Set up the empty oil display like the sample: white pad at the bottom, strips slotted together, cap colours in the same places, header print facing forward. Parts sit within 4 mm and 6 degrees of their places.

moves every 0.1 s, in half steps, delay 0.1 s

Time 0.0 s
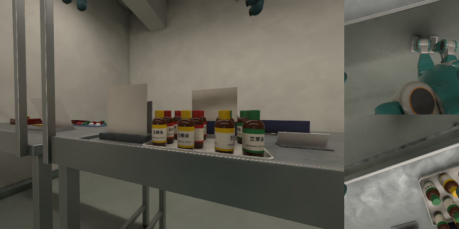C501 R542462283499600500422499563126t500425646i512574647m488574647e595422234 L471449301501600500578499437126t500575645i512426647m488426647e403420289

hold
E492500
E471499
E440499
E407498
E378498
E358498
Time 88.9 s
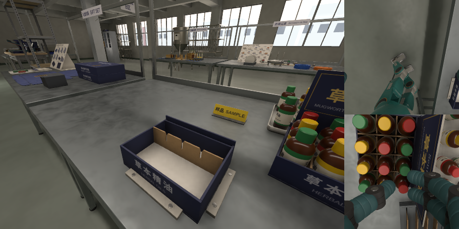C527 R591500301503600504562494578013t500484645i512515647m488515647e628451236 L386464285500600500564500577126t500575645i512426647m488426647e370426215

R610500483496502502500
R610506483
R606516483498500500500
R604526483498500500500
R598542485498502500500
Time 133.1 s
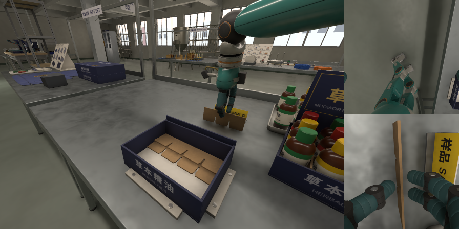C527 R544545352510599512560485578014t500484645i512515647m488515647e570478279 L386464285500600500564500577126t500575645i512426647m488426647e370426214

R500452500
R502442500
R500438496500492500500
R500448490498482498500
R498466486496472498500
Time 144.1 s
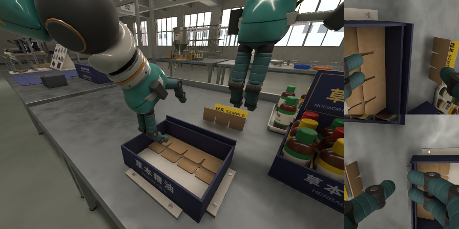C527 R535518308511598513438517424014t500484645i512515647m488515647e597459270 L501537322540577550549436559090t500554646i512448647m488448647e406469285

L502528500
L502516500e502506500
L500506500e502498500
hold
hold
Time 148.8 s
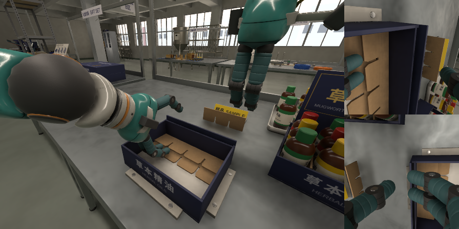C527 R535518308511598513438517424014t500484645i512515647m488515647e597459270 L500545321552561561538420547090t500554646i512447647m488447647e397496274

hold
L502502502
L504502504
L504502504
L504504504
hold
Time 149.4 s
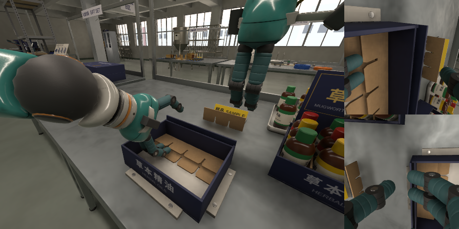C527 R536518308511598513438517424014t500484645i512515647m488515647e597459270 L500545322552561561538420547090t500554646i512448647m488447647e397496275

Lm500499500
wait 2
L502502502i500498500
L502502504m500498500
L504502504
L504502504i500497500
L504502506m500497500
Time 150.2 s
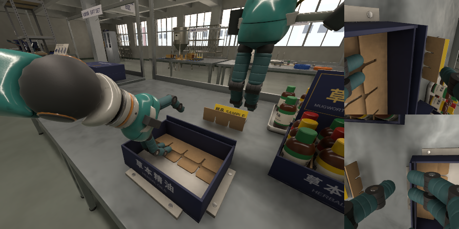C527 R535518308511598513438517424014t500484645i512515647m488515647e597459270 L501545322551561561538421547089t500555646i512448647m488448647e398496275

L504502506
hold
hold
L502502504
L504500504500498500500
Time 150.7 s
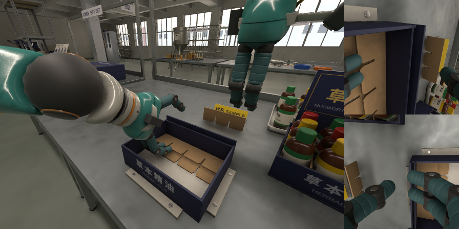C527 R535518308511598513438517424014t500484645i512515647m488515647e597459270 L501545323551561560538421548091t500555646i512446646m488446647e399496276

L504496506498498500500m500499499
L504494506498500502500m500500499
L504492506498500502500i500501500
L504492506498500502500i500502500m500502500
L504492506496500502500i500503500m500502501
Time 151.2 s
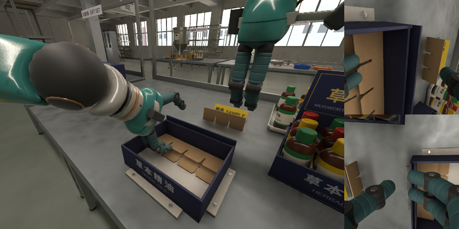C527 R535518308511598513438517424014t500484645i512515647m488515647e597459270 L502543323550564559540423550093t500554646i512444646m488445646e400494277

L506490506496500504500i500504500m500503501
L508490508496500504500i500505501
L508490508496500504500
L508490510494500504500i500505501m500504501
L508492510494500504500
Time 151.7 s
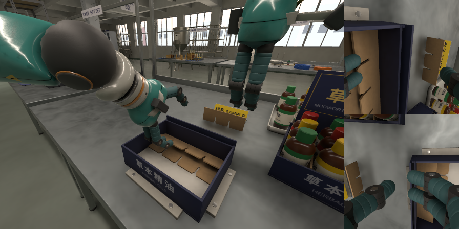C527 R535518308511598513438517424014t500484645i512515647m488515647e597459270 L503541325547568556543427553092t500554646i512445646m488445646e402490280

L508492510496500504500m500504501
L508494510496502502500e512482510
L508496512496500502500i500504501
L508498510498500502500
L506502508i500503500
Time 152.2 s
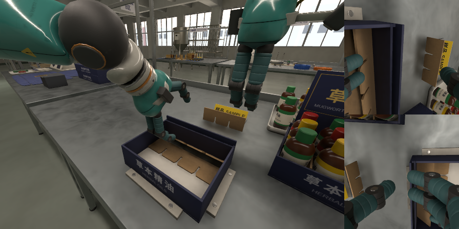C527 R535518308511598513438517424014t500484645i512515647m488515647e597459270 L505539327544573552545431557089t500555646i512448647m488448647e405485283

L504502508500500500500i500502500
hold
Li500501500m500499500
hold
Li500500501
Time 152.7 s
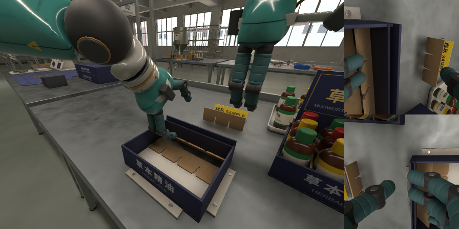C527 R535518308511598513438517424014t500484645i512515647m488515647e597460270 L505538327544574551546433557088t500555646i512449646m488449647e407484284

R500502500 Lm500499500
R492508494506500496500 Li500500501m500499500
R482518486512500490500 Lm500499500
R472526478518500484500
R468532472524500482500 Lm500499500
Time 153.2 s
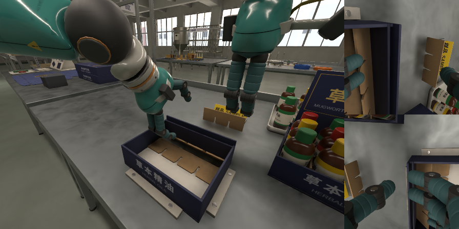C527 R533521306516597519439525425014t500484645i512515647m488515647e595460271 L505538327544574552546432557090t500554646i512447647m488447647e407484284

R464536468526500480500
R462536466526500480500 Li500501500
R462536468526500480500e416504525 Li500501500
R466536472524500480500e410492521 Li500501500
R472536482520500484500e418488515
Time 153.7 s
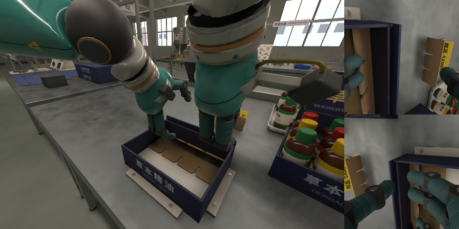C527 R524530298534585541446553435014t500484645i512515647m488515647e579463278 L505538327544574552546432557090t500554646i512447646m488447646e407484284

R480538492514500488500e434492510 L502506502
R490536506e460504506 Li500501501
R498536516502500498500
R500536520 Lm500500501
R500532520
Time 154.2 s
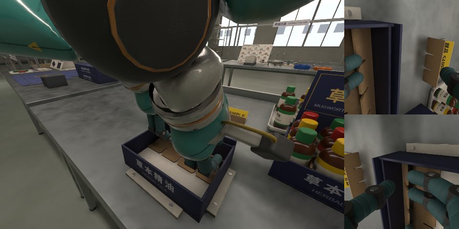C527 R520540298540578548451563440014t500484645i512515647m488515647e564463281 L505538327544574552546433557091t500554646i512446647m488446646e407484284

R500520512
hold
L502504504
Lm500501500
R502502502 Li500503500
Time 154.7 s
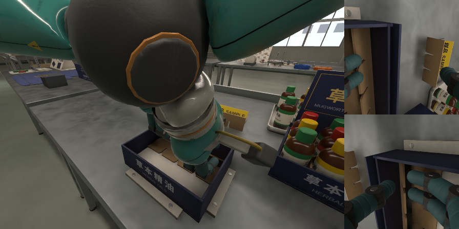C527 R520543300540578548451563440014t500484645i512515647m488515647e563465281 L505538327544574552546432557091t500554646i512446647m488446647e407484284

R504508506 Lm500502500
R508516510
R508520514
R508522514
R508522514
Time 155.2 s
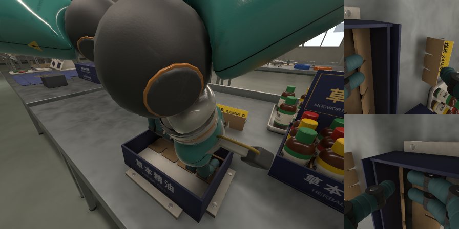C527 R522546303540578548451563440014t500484645i512515647m488515647e564467281 L505538327544574552546432557090t500554646i512448646m488448647e407484284

R508520512
R506512508
Li500501501m500500501
hold
Rt500504500i500495500m500495500 Lm500499500
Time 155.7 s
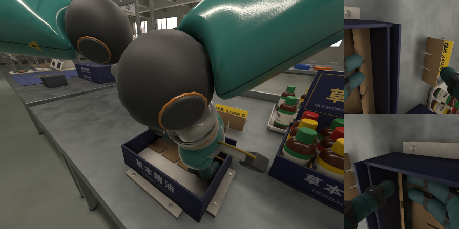C527 R523549304540578548451563440014t500484645i512515647m488515647e565469280 L505538327544574552546432557090t500554646i512447647m488447647e407484284

Rm500494500
Rt500504501i500494500
Rt500504500i500494499m500494499
Rt500505500i500494500m500494500
Rt500506500m500495500
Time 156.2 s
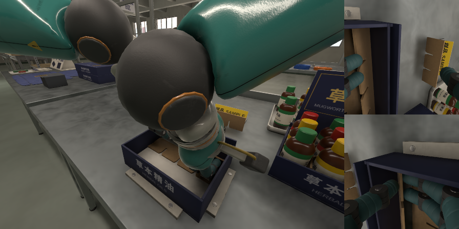C527 R523549304540578548451563440002t500489646i512508647m488508647e565469280 L505538327544574552546432557090t500555646i512447647m488447647e407484284

Rt500503499i500498499m500498499
Rt500511494i500492495m500492495
Rt500518489i500486492m500486492
Rt500520489i500484492m500484492
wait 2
L498500500
L494494494
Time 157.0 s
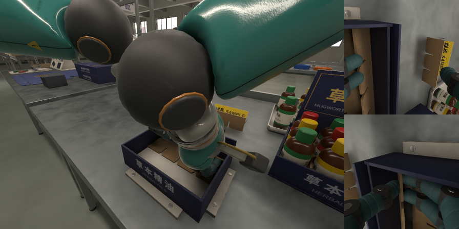C527 R523549305540578548451563440000t500492645i512506646m488506646e565469280 L505538327544574552546432557090t500555646i512447647m488447647e407484284

L492490492i500501500
L490486490
L480478486i500499499
L468466482
L456452480i500499500
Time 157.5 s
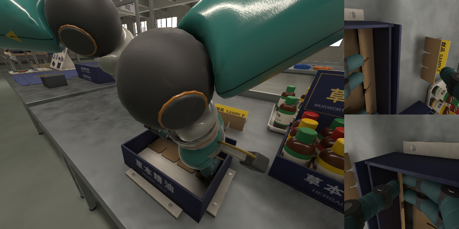C527 R523549304540578548451563440000t500492645i512506646m488506646e565469280 L502535325544573552546432557090t500554646i512448647m488447647e403482282

L450446478e450450476
L454452478
L466462482
L480480490
hold
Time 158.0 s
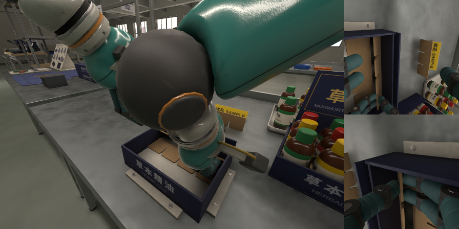C527 R523550304540578548451563440000t500492645i512506646m488506646e565469280 L491522319544573552546431557090t500554646i512447647m488447647e392472277

hold
hold
R500492500494500504500
R502482500488500508500
R502476500486500512500
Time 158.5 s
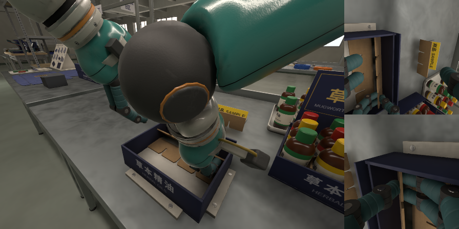C527 R523548304538580546449560438000t500492645i512506646m488506646e566469280 L490521319544573552546432557090t500554646i512447647m488447647e391471276

R502476500484500514500
R504474504480500516500
R506470508476500518500
R508462510474500520500
R510458510472500522500
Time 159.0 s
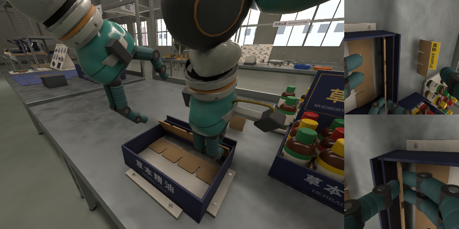C527 R524541305525592531442540429000t500492645i512506646m488506646e577463278 L490521319544573552546432557090t500554646i512447647m488447647e391471276

R512460514472500522500
R514460516472500522500
R520458524474500522500
R528458534476500520500
R536472546478502516500
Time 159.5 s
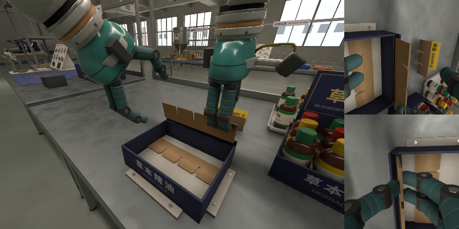C527 R527530309505600507437508423000t500492645i512506646m488506646e589459274 L490521319544573552546432557090t500554646i512447647m488447647e391471276

R542486554482500512500
R548500558488500510500
R548510558490500508500
R542528550
R532540538498500500500
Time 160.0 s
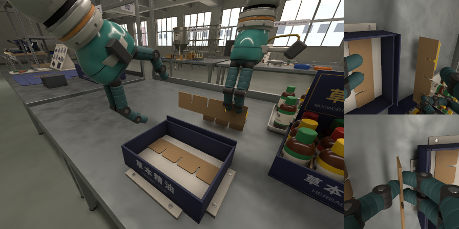C527 R538528323494600493437490423000t500492645i512506646m488506646e592463272 L490522319544573552546432557090t500554646i512447647m488447647e391471276

R524550528500500500500e490522504
R516550520
R510544512
R504540506
R502536502
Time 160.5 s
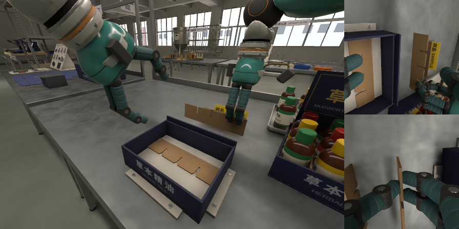C527 R543541329494599492437490423000t500492645i512506646m488506646e590469274 L490522319544573552546432557090t500554646i512447647m488447647e391471276

R500532500
R500520500
hold
hold
hold
R500502500
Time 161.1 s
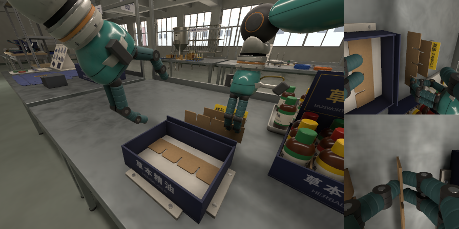C527 R544546329494600493437490423000t500492645i512506646m488506646e589473274 L490522319544573552546432557090t500554646i512447647m488447647e391471276

R500506500
R500508500
R500508500
R500508500
R500508500
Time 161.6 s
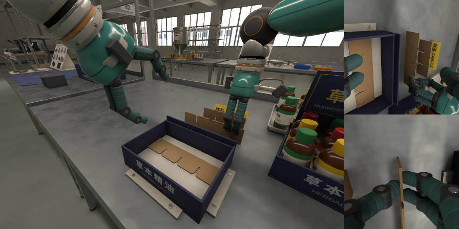C527 R544548329494600493437490423000t500492645i512506646m488506646e589474274 L490522319544573552546432557090t500554646i512447647m488447647e391471276

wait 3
R500502500
hold
Rt500514493i500488494m500488494
Rt500505498i500496498m500496498
Rt500499500i500501500m500501500
Rt500498500i500502500m500502500
Rt500497500i500503500m500503500
Rt500496500i500504500m500504500
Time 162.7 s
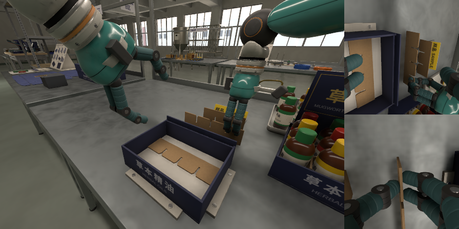C527 R544548329494600493437490423001t500490645i512508646m488508646e589474274 L490522319544573552546432557090t500554646i512447647m488447647e391471276

Rt500494500i500506500m500506500
R500498500t500496500
hold
hold
hold
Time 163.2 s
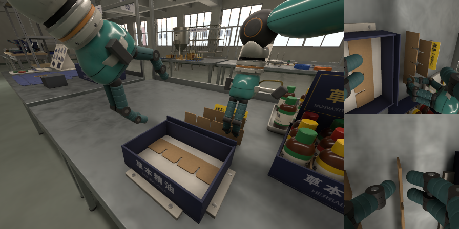C527 R544548329494600493437490423012t500484645i512514646m488514646e589474274 L490522319544573552546432557090t500554646i512447647m488447647e391471276

hold
hold
hold
hold
hold
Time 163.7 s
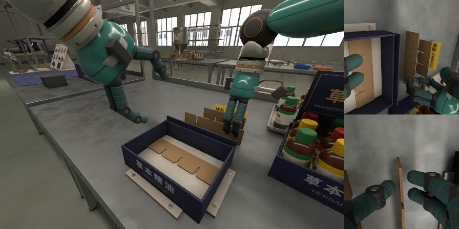C527 R544548329494600493437490423013t500484645i512514646m488514646e589474274 L490522319544573552546432557090t500554646i512447647m488447647e391471276

hold
R500490500
R500482500
R500476500
R500476498 L502504500
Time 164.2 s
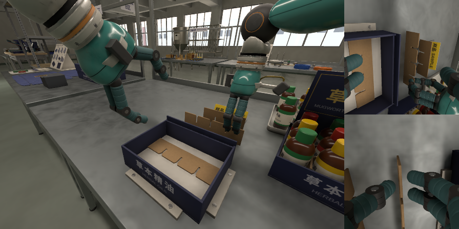C527 R544546329494600493437490423013t500484645i512514646m488514646e589473274 L490522319544573552546432557090t500554646i512447647m488447647e391471276

R500470500 L514520498496500504500
R500462500 L526540496492500506500
R498446494502500498500e508462498 L532550496492500506500
R494434484504500496500 L530554498492500506500
R486434460510500492500 L522550498494500506500
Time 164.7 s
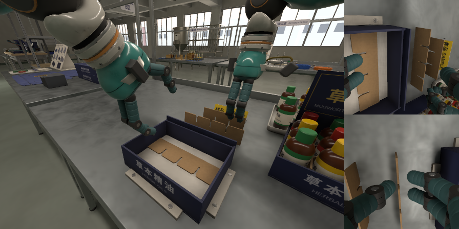C527 R543534328495600494437492423013t500484645i512514646m488514646e591468273 L495530318541577548548436560090t500554646i512447647m488447647e396475279

R480446438516500486500 L514546500496500504500e522520512
R476452426520500484500 L506542504496500502500
R475458424518500484500 L504538504498500502500
R478464436516500488500e504458490 L502530502
R484476452512500490500 L502526500
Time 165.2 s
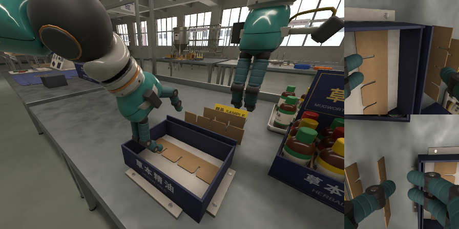C527 R538520312508599509437512423013t500484645i512514646m488514646e597455269 L498541319539580546550440562090t500554646i512447647m488447647e402481282

R490486474 L500522502
L500522500498500500500
R500500500 L500514500
hold
hold
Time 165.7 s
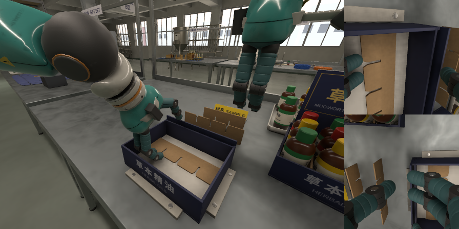C527 R537518307511598513437517424013t500484645i512514646m488514646e597451269 L498547319539580545550441563090t500554646i512447647m488447647e403485282

hold
L500502500502500500500
L500506500
L500506500502500498500
L502502502504500496500
L502500502506500496500
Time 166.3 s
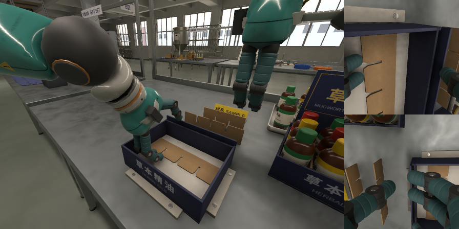C527 R537518307511599513437517424013t500484645i512514646m488514646e597451269 L498547319539580546550440562090t500554646i512447647m488447647e403486281

L502500504506500494500
L502500504508500492500
L502500504510500492500
L504498504512500490500
L504498506512500490500
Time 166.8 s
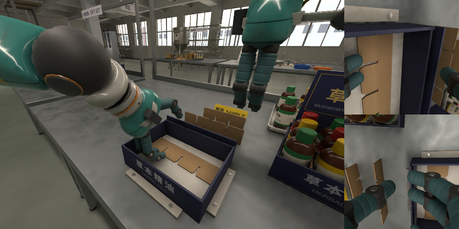C527 R536518307511599513437517424013t500484645i512514646m488514646e597451269 L499547320543574551547433558090t500554646i512447647m488447647e401489279

R500500500 L504498506512500490500
L504500506512500490500m500501501
L504500506510500492500m500501500
L504500506510500492500
L506500506510500492500
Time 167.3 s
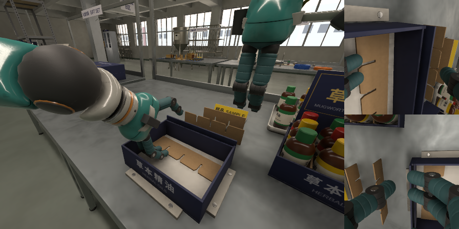C527 R536518307511599513437517424013t500484645i512514646m488514646e597451269 L500546321549566557541425551090t500554646i512447647m488447647e398494276

L502500502508500494500
L502500502
Li500499500
hold
hold
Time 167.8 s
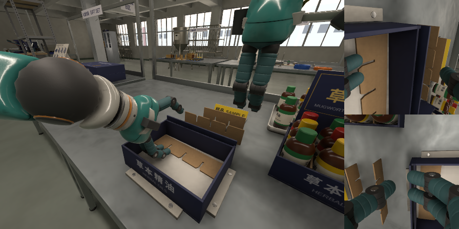C527 R537518307511599513437517424013t500484645i512514646m488514646e597451269 L500545321551561561538421547090t500554646i512447647m488447646e398497275

L504502504
L506502506
L506502508
L508502510m500501501
L508504510
L508504510i500501500
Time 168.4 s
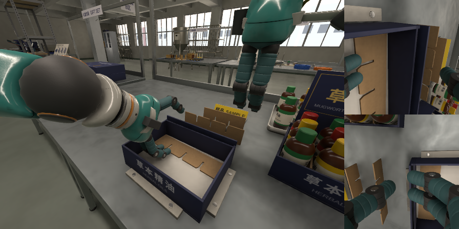C527 R536518307511599513437517424013t500484645i512514646m488514646e597451269 L501545322551561560539421548092t500554646i512446646m488445646e398497275

L508504512i500502500m500503501
hold
hold
Li500501501m500502501
hold
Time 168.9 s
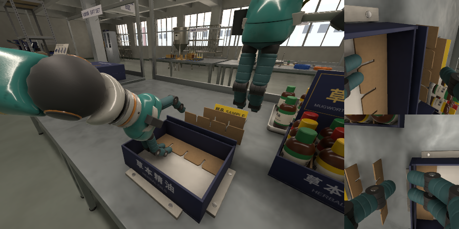C527 R536518307511599513437517424013t500484645i512514646m488514646e597451269 L502545323551562560539421548091t500554646i512446646m488447646e399496276

L504504506
Li500502501
hold
L504502506
L504500506
L506498506502498498500
L506496506500500500500
L506494506500500500500
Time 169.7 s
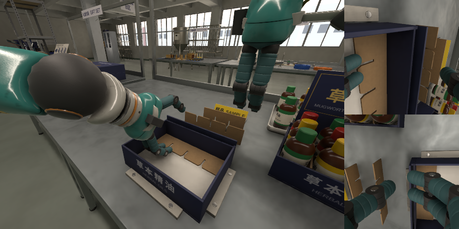C527 R536518307511599513437517424013t500484645i512514646m488514646e597451269 L502545323550562560539422549091t500554646i512446647m488446647e399496276

L504494506500500500500i500503501
L504490506498500500500m500504500
L504488506498500502500i500505500m500505500
L504488506498500502500
L506490508498500502500i500506500
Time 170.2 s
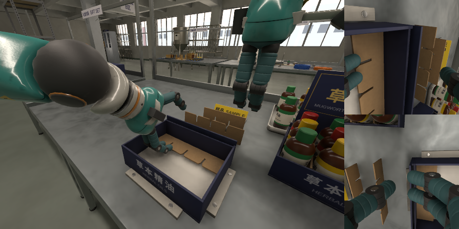C527 R536518307511599513437517424013t500484645i512514646m488514646e597451269 L502543323549565558541424551092t500554646i512445647m488446647e400494278

L506488510498500502500m500505500
L508488510496500502500
L508488510496500504500i500506501
L510488512498500504500m500505501
L510490512498502502500
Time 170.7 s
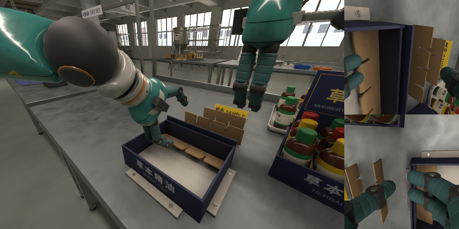C527 R536518307511599513437517424013t500484645i512514646m488514646e597451269 L503541325546569555543428554091t500554646i512446646m488447646e403490280

L510492512496502502500i500506501m500505501
L508494512498500502500
L508496512498500502500
L508496512
L508498510500500500500
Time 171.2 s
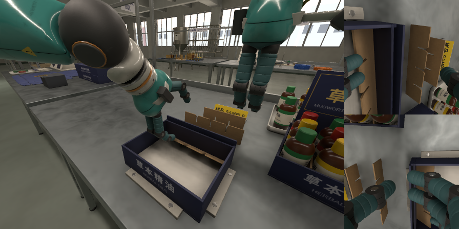C527 R536518307511599513437517424013t500484645i512514646m488514646e597451269 L505538327544573552546432557090t500554646i512447647m488448647e406486283

L506502508
hold
Lm500501500
Li500502501m500499500
Li500501501
